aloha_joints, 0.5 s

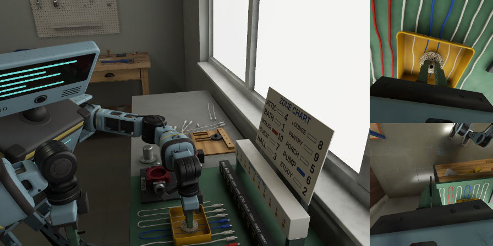R joints 139 54 -85 108 -74 105 -158, 467 -274 225, -1 0 -100, -57 82 0, 4. L joints 115 12 -86 63 83 -89 80, 622 67 29, 0 -1 -100, -48 88 -1, 15. Torso joints 348. Base. Camera 903 -676 737, -33 86 -40, 94 34 -4
[2.002, 0.201, -1.503, 1.095, 1.455, -1.549, 1.393, 0.14, 2.419, 0.946, -1.485, 1.892, -1.286, 1.829, -2.763, 0.04, 0.348, 0.000, 0.000, 0.000]

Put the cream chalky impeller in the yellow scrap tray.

[2.002, 0.204, -1.502, 1.098, 1.455, -1.549, 1.393, 0.29, 2.419, 0.946, -1.485, 1.892, -1.286, 1.829, -2.763, 0.00, 0.348, 0.000, 0.000, 0.000]
